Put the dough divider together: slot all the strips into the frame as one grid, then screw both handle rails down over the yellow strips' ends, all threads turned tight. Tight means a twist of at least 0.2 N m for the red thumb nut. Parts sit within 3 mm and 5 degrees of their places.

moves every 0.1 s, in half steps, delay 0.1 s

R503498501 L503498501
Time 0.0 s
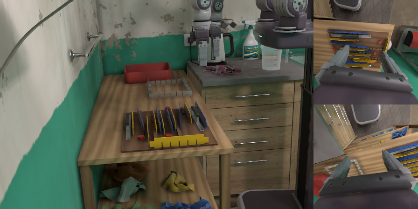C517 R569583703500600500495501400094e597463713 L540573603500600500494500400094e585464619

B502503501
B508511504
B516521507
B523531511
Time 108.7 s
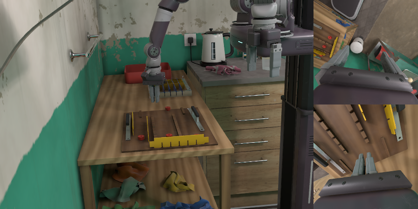C517 R489623644500600501402500518010e525508652 L576566519500600500541500409094e592452556

R469498403498472501500
R475498420498476501500
R484502442498482501500
R490508467498488501500
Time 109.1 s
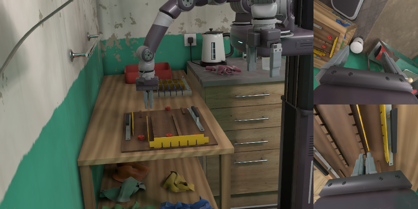C517 R483623624500600501400500498010e527516643 L576566519500600500541500409094e592452557

R495508487
R499504498
hold
hold
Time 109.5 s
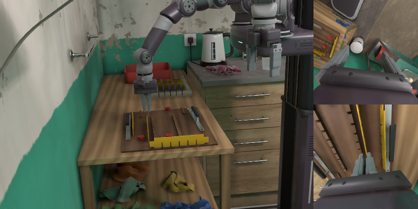C517 R482624621500600501400500495010e527519642 L576566519500600500541500409094e592452557

hold
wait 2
R501498504
hold
hold
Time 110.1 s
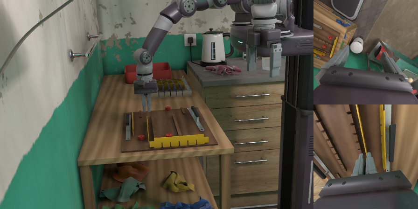C517 R482624621500600500400500495010e527519642 L576566519500600500541500409094e592452556

hold
R501512502
R499524503
R499532504
R501532502
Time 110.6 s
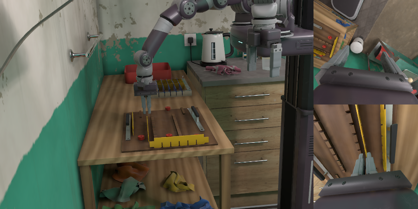C517 R481627621500600501400500495010e527522643 L576566519500600500541500409094e592452556

R503524501
R503512501
R501504502
hold
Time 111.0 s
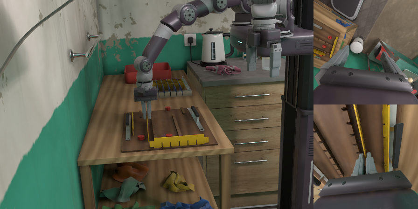C517 R481633621500600501400500495010e527528643 L576566519500600500541500409094e592452556

hold
R503498503500500500490
hold
hold
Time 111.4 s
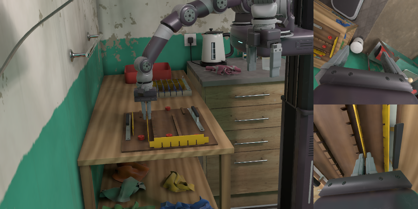C517 R481633622500600501400500495006e527528643 L576566519500600500541500409094e592452556

hold
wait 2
R501484502
R501468502
R501444502
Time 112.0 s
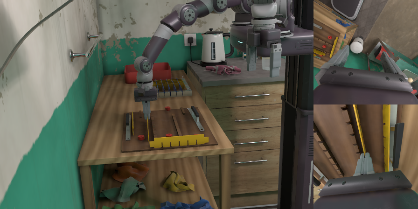C517 R481631622500600501400500495002e527525643 L576566519500600500541500409094e592452556

R504426505
R509422518500504500500
R515434535499510498500
R522458560499516498500
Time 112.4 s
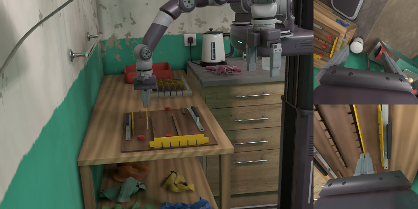C517 R482617624499600500400499497002e527508645 L576566519500600500541500409094e592452556

R532484582501522497500
R537498597502528499500
R539498603500530500500
R542498604500530500500
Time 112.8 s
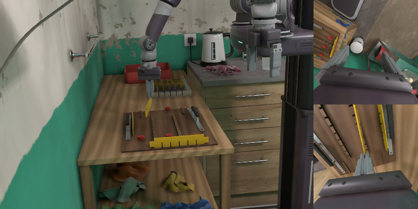C517 R489613641499600500401499514002e527498655 L576566519500600500541500409094e592452556

R542498604502530499500
R542500604502530499500
R542500604502530499500
R542500606501532497500
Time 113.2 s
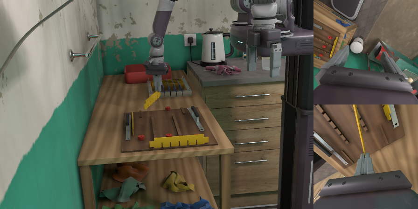C517 R497613662499600500407500536002e527493668 L576566519500600500541500409094e592452556

R542498606501532497500e497484573 Le501500502
R542498604502532499500
R542500604502534499500
R542502604500534500500
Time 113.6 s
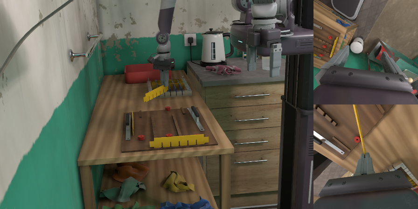C517 R506613684500600500418500557002e527490684 L576566519500600500541500409094e592452556

R540500605500534500500
R540498605502534499500
R540498607502534499500
R540500605502534499500
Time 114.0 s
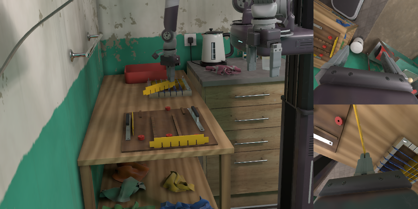C517 R514613706500600500435501576002e532489702 L576566519500600500541500409094e592452556

R538500605502536499500
R536498606502536499500
R536498606502536499500
R534500607502538499500
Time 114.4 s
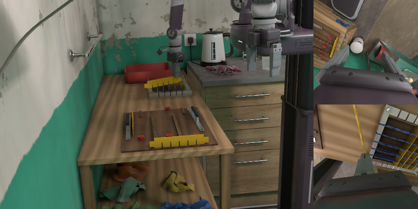C517 R521613725500600500453501588002e538489714 L576566519500600500541500409094e592452556

R532500607502538499500
R531502604500536500500
R527506599501534502500
R520526574502526499500
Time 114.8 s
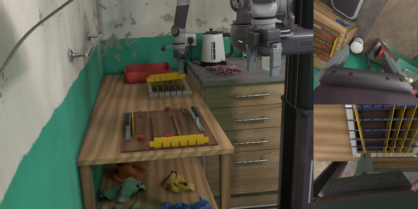C517 R528614747501600499479501598002e546492728 L576566519500600500541500409094e592452556

R513542548502516499500
R507540521502508499500
R503530508
R501514502
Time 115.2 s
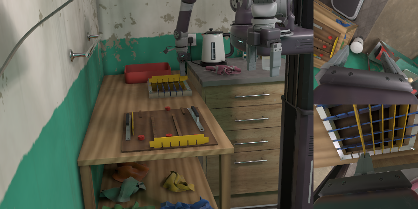C517 R531622759501600499493501600002e549502735 L576566520500600500541500409094e592452556

hold
R502498499501500502500
hold
hold
